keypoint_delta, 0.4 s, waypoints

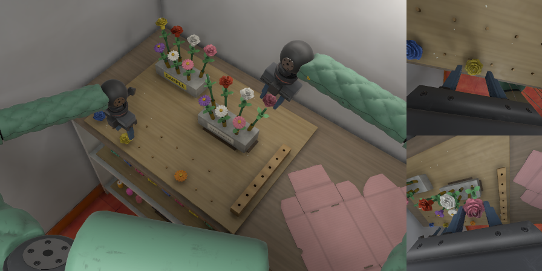R 210 945 778, -19 98 9, 75 21 -63, 43. L -280 1141 794, 0 100 0, 78 0 -63, 55. Base. Camera 2017, 0 83 56, 100 0 0

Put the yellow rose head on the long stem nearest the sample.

R516513523501500497495499505 L500501501 B500500500
